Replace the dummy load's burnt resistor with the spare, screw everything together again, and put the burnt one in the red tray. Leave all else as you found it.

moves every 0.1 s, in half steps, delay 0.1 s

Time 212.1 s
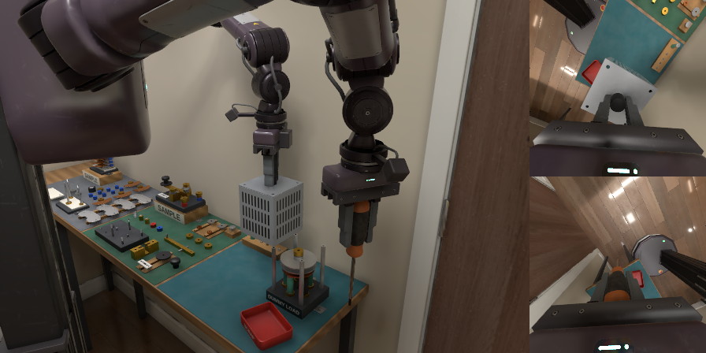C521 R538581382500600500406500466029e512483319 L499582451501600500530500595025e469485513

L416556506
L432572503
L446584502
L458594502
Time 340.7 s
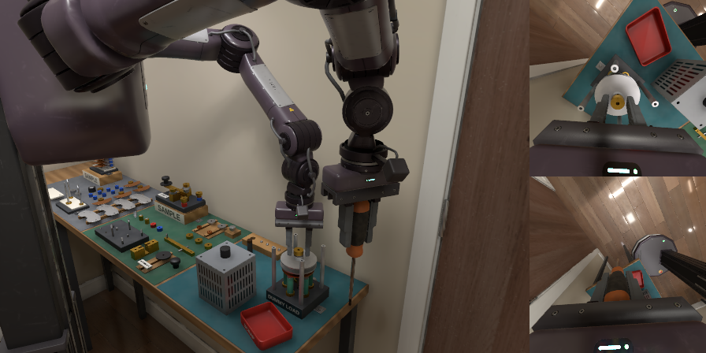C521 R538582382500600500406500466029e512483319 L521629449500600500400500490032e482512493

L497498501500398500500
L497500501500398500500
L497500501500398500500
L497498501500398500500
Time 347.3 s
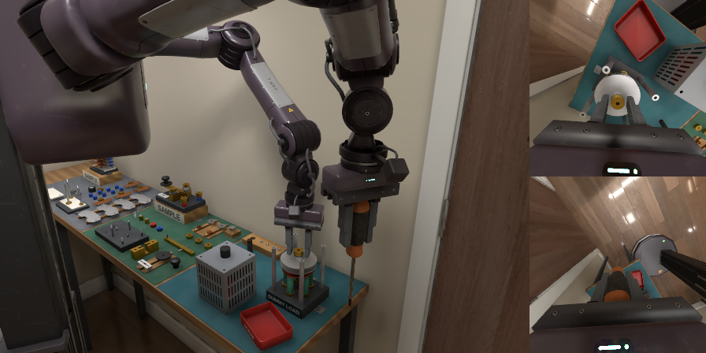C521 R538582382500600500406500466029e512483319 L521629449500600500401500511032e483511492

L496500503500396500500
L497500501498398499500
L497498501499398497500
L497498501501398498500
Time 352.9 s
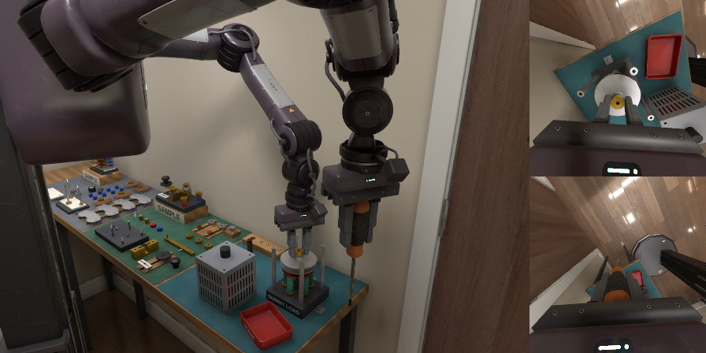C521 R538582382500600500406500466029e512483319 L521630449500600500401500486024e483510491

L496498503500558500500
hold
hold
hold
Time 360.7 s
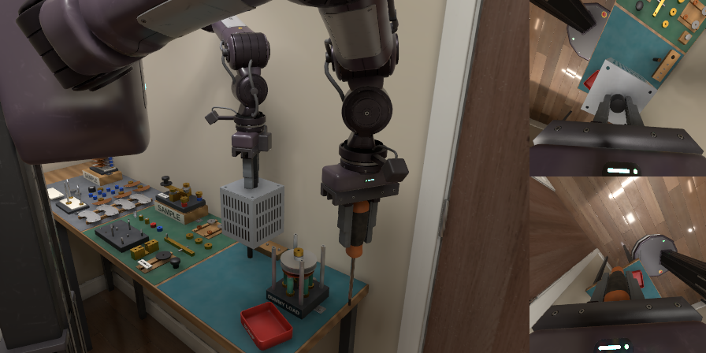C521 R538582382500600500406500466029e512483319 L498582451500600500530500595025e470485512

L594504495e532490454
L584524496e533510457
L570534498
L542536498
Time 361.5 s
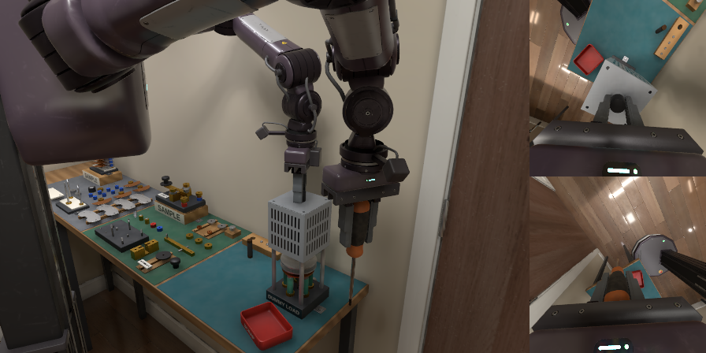C521 R538581382500600500406500466029e512483319 L521593449500600500530500595025e479491501

hold
L497498501
hold
L496500500
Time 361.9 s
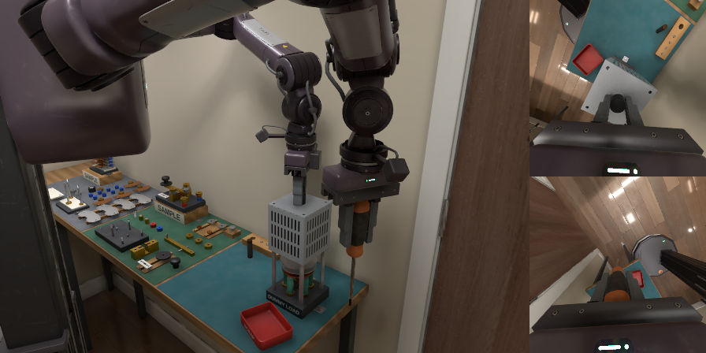C521 R538582382500600500406500466029e512483319 L521594449500600500530500595025e479492501

L496518500
L496540503
L496552503
L497556501
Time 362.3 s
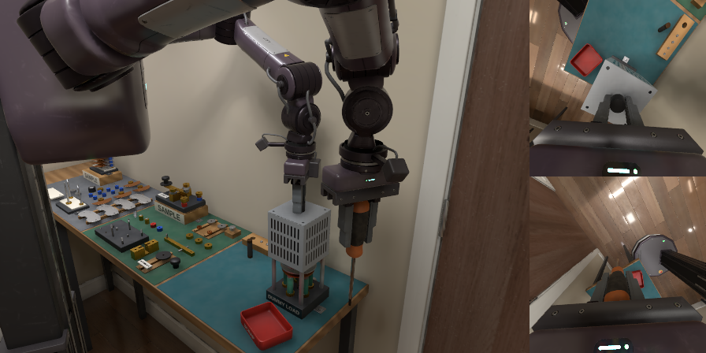C521 R538582382500600500406500466029e512483319 L521602449500600500530500595025e480497500

L496558503
L495558502e510532483
L495554502
L496548500
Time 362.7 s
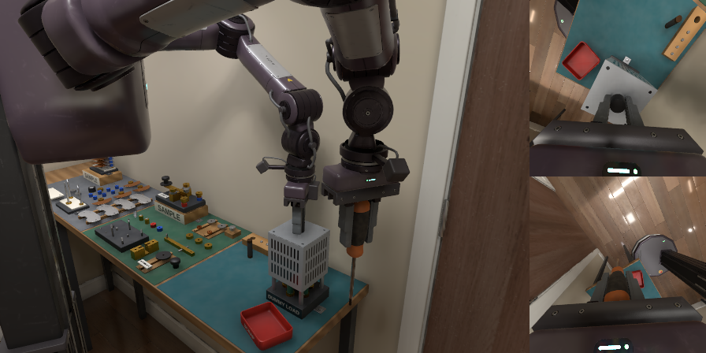C521 R538582382500600500406500466029e512483319 L521616449500600500530500595025e481504497

L497538501
L497526501
L497512501
L496500503
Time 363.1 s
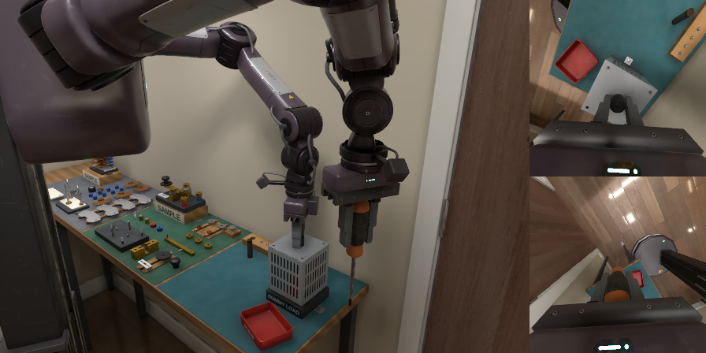C521 R538582382500600500406500466029e512483319 L521623449500600500530500595025e482509496

L496496503
hold
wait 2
L496500503
hold
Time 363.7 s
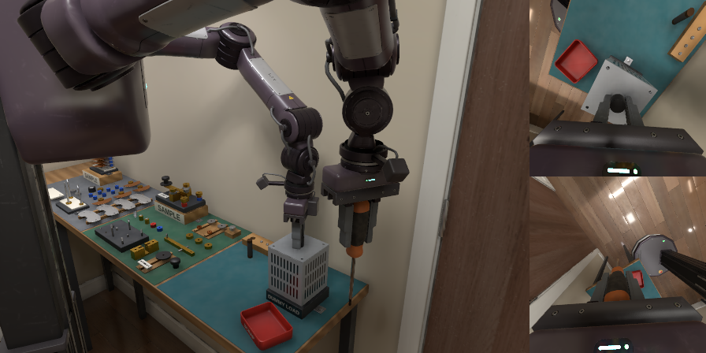C521 R538582382500600500406500466029e512483319 L521622449500600500530500595025e481509496

L497500501
hold
hold
hold
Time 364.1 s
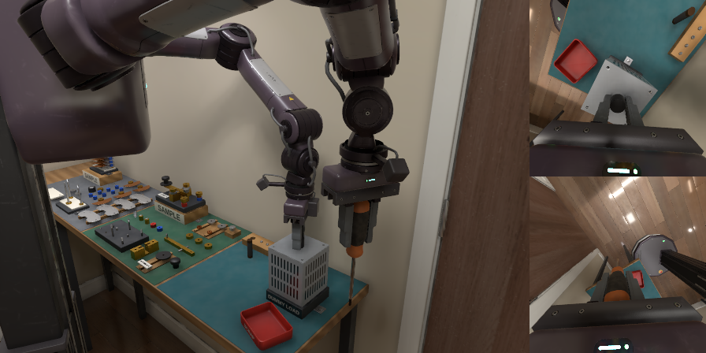C521 R538582382500600500406500466029e512483319 L521623449500600500530500595025e482509495

L495496502
hold
L496494503
hold
L497498501
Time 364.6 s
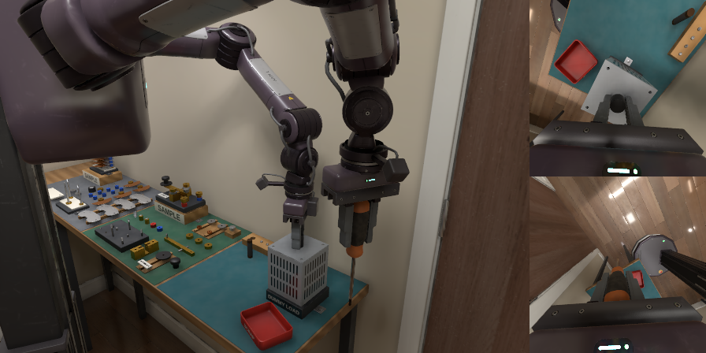C521 R538582382500600500406500466029e512483319 L520623449500600500530500595025e481509496

L497500501
L497500501
hold
hold
L496498503500502500517
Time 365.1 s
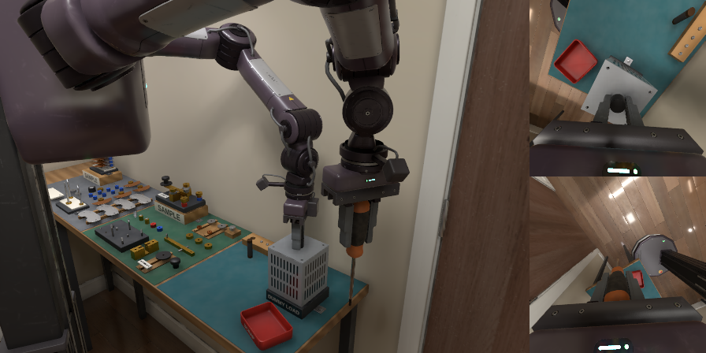C521 R538582382500600500406500466029e512483319 L521623449500600500530500595025e481509496

hold
hold
hold
hold
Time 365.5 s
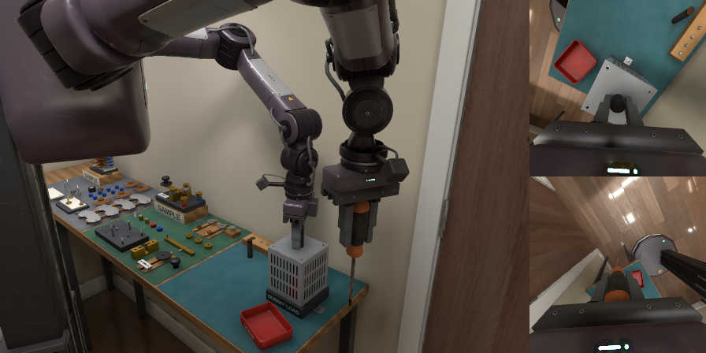C521 R538582382500600500406500466029e512483319 L520623449500600500531500595031e481509496

hold
L497496501
L497476501
L496454503500496500472
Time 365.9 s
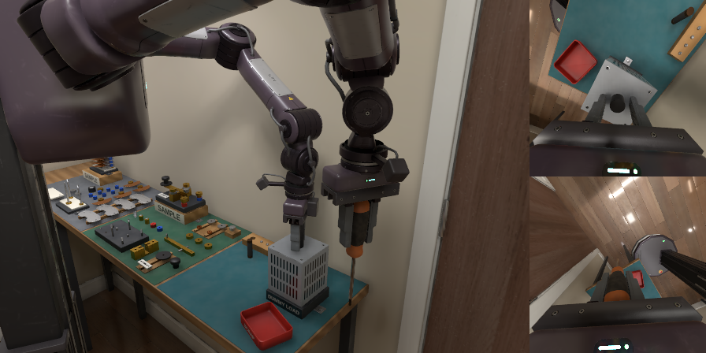C521 R538582382500600500406500466029e512483319 L520622449500600500531500595042e481508496

L493446508500486500500e497470514
L490452517500474500500e490472522
L483474539500464500500
L476502560500460500500
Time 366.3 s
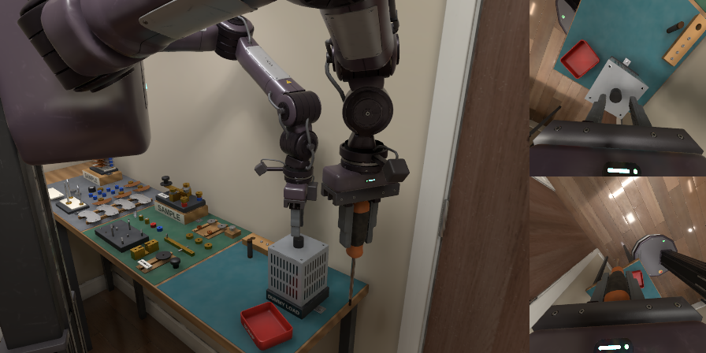C521 R538582382500600500406500466029e512483319 L520612452500600500517500599028e478503503

L471526573500460500500
L467540580500462500500
L467548580501466498500
L468554578501470498500e451540546
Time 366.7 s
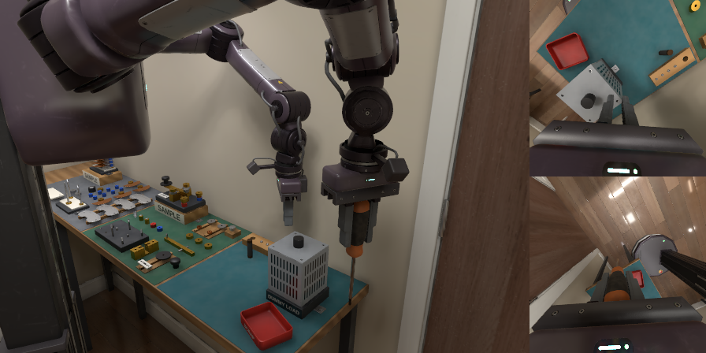C521 R538582382500600500406500466029e512483319 L513618469500600500486500599014e469508515

L469556577500472500500e453538540
L469556577500472500500e460530531
L470556575501472498500e464530524
L471558573501472498500e461536522
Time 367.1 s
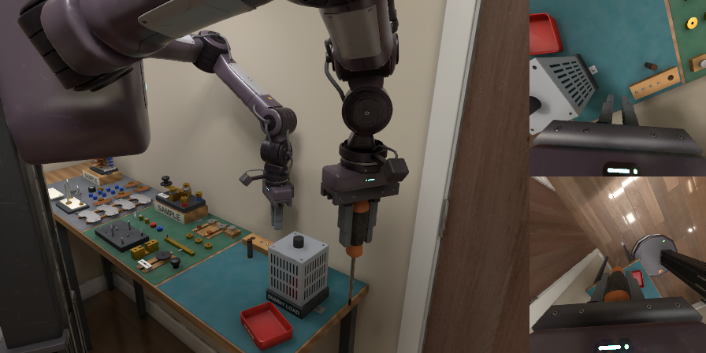C521 R538582382500600500406500466029e512483319 L507631486500600501465500594014e459516522

L472560571499472497500e458544518
L472560571499470497500e463536514
L474556568501466498500
L475552562500466500500
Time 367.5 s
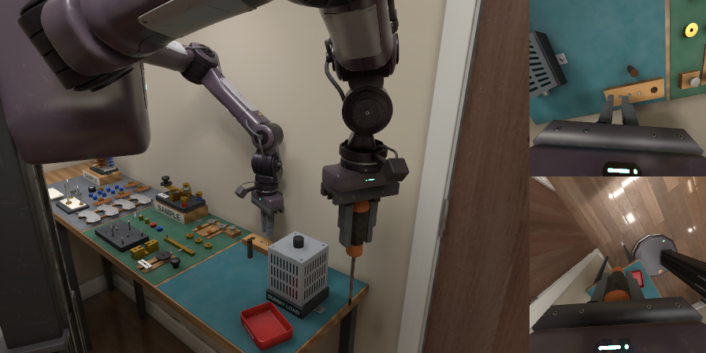C521 R538581382500600500406500466029e512483319 L501645502501600501444500583014e451524526

L481540547500478500500
L485528531501490498500
L492512514501496498500
hold
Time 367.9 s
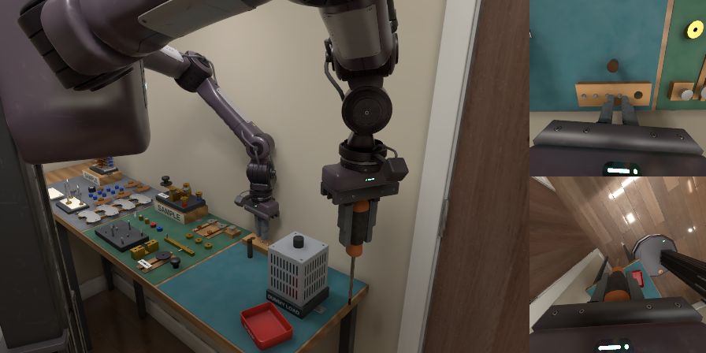C521 R538582382500600500406500466029e512483319 L497653511501600501432500574014e448528526

hold
hold
L498500499
hold
L498506499
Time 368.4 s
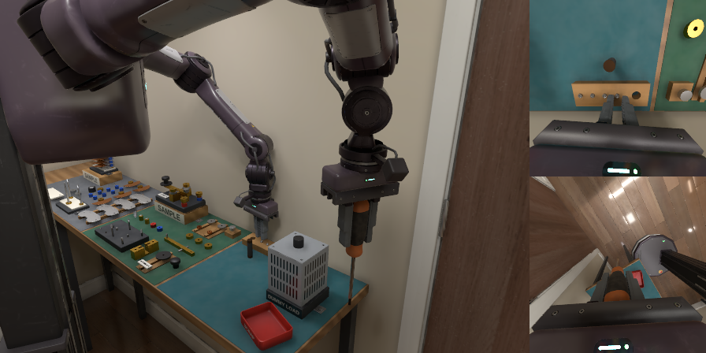C521 R538582382500600500406500466029e512483319 L497653512501600501432500574014e448528526

L499512497
L499514497
L498512499
hold
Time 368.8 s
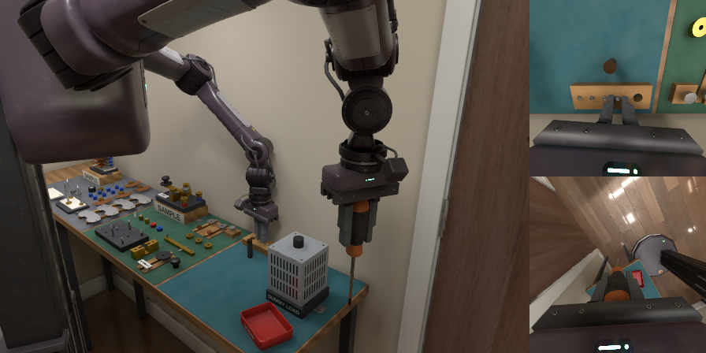C521 R538582382500600500406500466029e512483319 L498656511501600501432500574014e449530524

hold
L498500499500500500486
hold
hold
L497498501
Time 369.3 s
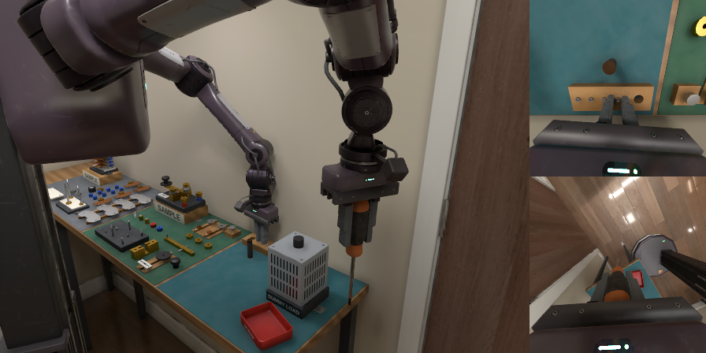C521 R538582382500600500406500466029e512483319 L498657511501600501432500574009e449530524

hold
hold
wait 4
L499498497
hold
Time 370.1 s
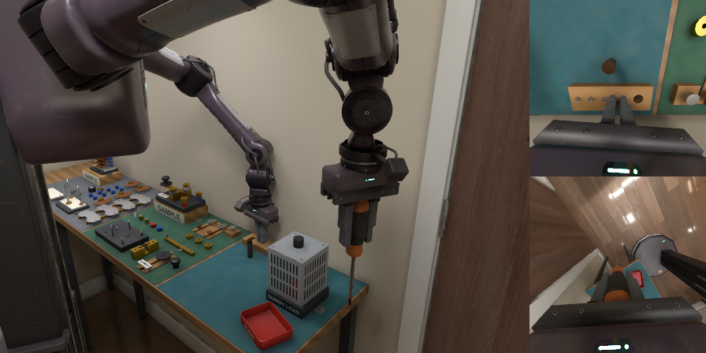C521 R538582382500600500406500466029e512483319 L498657511501600501432500574008e449530524

hold
hold
L498476499
L498454495
L504442477500504500500e502468513
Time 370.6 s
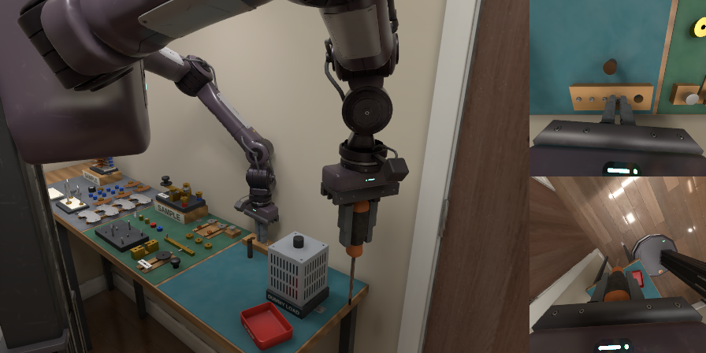C521 R538582382500600500406500466029e512483319 L498653511501600501432500574008e448527526

L511440456500510500500e513468505
L519438437500512500500e523474496
L521438425499514502500e532480488
L524440420499516502500e534482484
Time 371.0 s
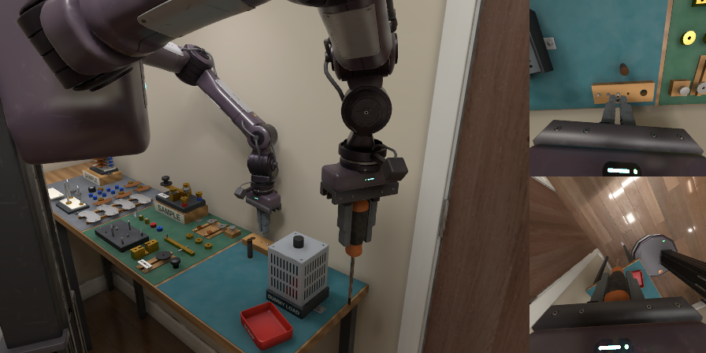C521 R538581382500600500406500466029e512483319 L501640500502600501438500578008e451521527

L524442420500516500500e539486478
L523444417500516500500e545486472
L522446414500516500500e548486467
L522448414500516500500e548490463
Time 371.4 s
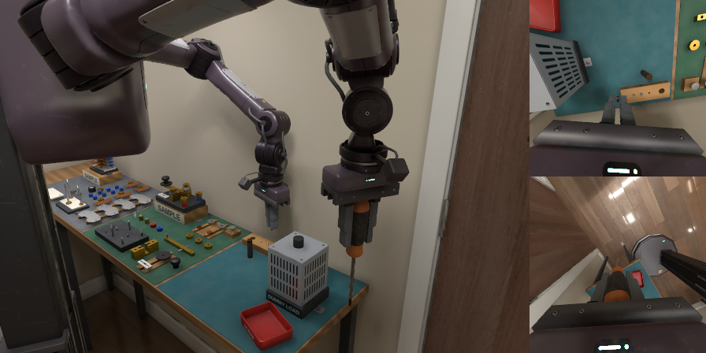C521 R538582382500600500406500466029e512483319 L507628482501600501448500586008e460517522

L525450413500516500500e552488456
L525454413500518500500
L526456412500518500500
L524462411500518500500
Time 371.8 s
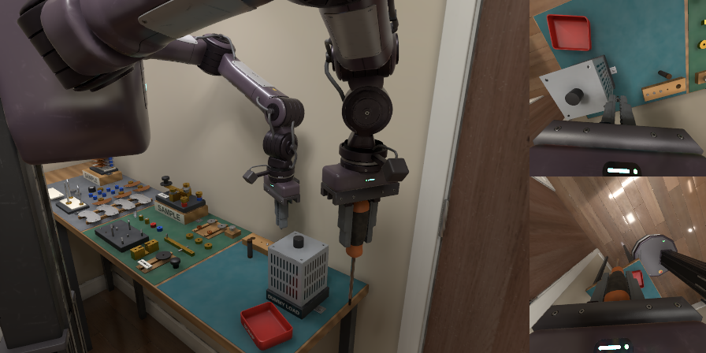C521 R538582382500600500406500466029e512483319 L513617462502600501460500592008e471515511

L527468410500518500500e549492433
L526480412500518500500e546496425
L524494415498516499500e539502426
L515518435498512499500e530510434
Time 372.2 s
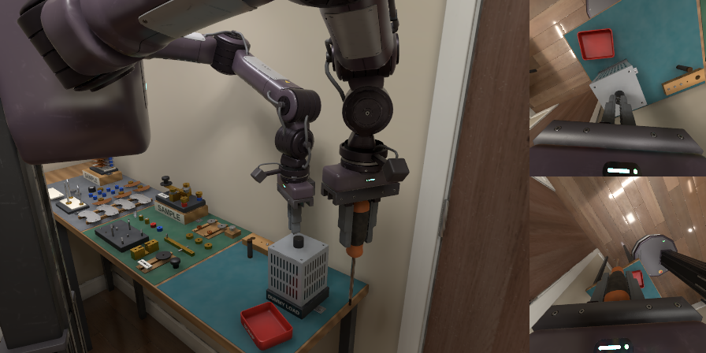C521 R538581382500600500406500466029e512483319 L519611442501600501473500596008e481514496

L511534460500508500500e516520450
L503536481498504499500
L497532496499502497500
L496518503
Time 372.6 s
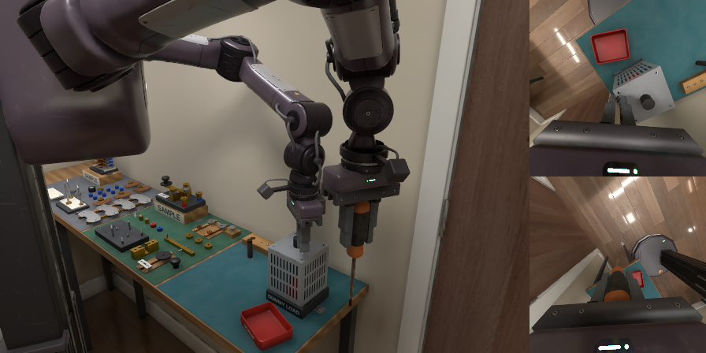C521 R538582382500600500406500466029e512483319 L522618434501600500478500598008e483518489

L497504501
hold
hold
L496500503
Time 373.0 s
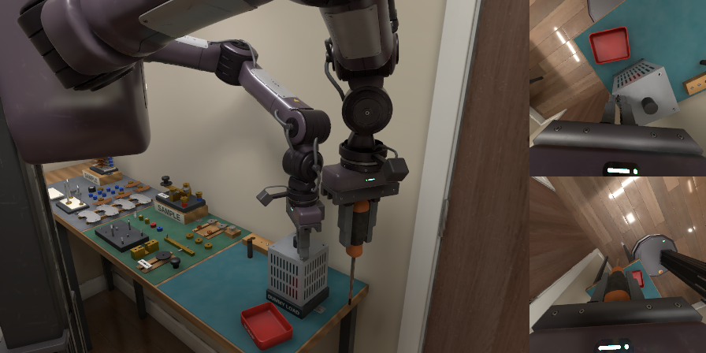C521 R538582382500600500406500466029e512483319 L522620434502600500479500598008e483518488

L495502504
L495504504
L496504503
L497506501
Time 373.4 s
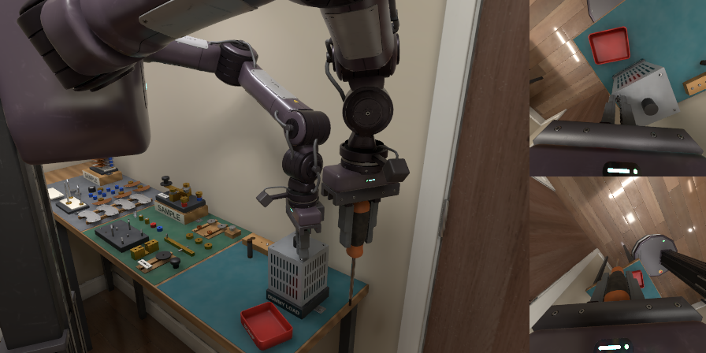C521 R538582382500600500406500466029e512483319 L522621434502600500479500598008e482519489

L498506499
hold
hold
hold
